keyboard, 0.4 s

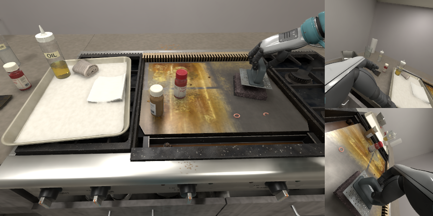R 319 283 484, 5 93 37, -96 -5 26, 12, tips 15 32 124, 21 58 125, 4 61 125. L -453 144 110, 58 52 63, 73 2 -68, 96, tips 15 12 123, 21 -106 124, 4 -106 125. Camera 379, 0 70 71, 100 0 0

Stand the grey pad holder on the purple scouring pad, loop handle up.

R> d1 f24 w4 x12
